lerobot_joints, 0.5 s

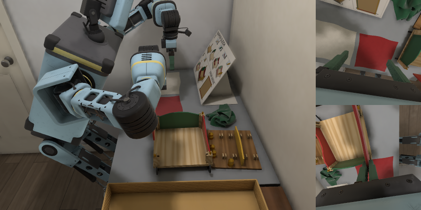R joints 134 45 -85 134 -73 94 0, 350 -161 970, 0 -1 -100, -100 0 0, 5. L joints 145 35 -95 112 112 -91 76, 437 130 1010, -1 1 -100, -1 -100 -1, 110. Torso joints 354. Base. Camera 408 -961 1527, -4 81 -58, 100 0 -7
{"right_j1.pos": 134.3, "right_j2.pos": 44.9, "right_j3.pos": -84.6, "right_j4.pos": 133.9, "right_j5.pos": -72.6, "right_j6.pos": 94.3, "right_j7.pos": 0.3, "right_grip.pos": 5, "left_j1.pos": 145.2, "left_j2.pos": 35.2, "left_j3.pos": -95.2, "left_j4.pos": 112.1, "left_j5.pos": 112.1, "left_j6.pos": -91.4, "left_j7.pos": 75.5, "left_grip.pos": 100, "t1.pos": 353.9, "forward.pos": 0.0, "left.pos": 0.0, "turn_left.pos": 0.0}

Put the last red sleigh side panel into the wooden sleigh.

{"right_j1.pos": 130.9, "right_j2.pos": 45.2, "right_j3.pos": -86.7, "right_j4.pos": 135.8, "right_j5.pos": -77.3, "right_j6.pos": 92.5, "right_j7.pos": 1.3, "right_grip.pos": 0, "left_j1.pos": 145.2, "left_j2.pos": 35.3, "left_j3.pos": -95.2, "left_j4.pos": 112.1, "left_j5.pos": 112.1, "left_j6.pos": -91.4, "left_j7.pos": 75.6, "left_grip.pos": 100, "t1.pos": 353.9, "forward.pos": 0.0, "left.pos": 0.0, "turn_left.pos": 0.0}
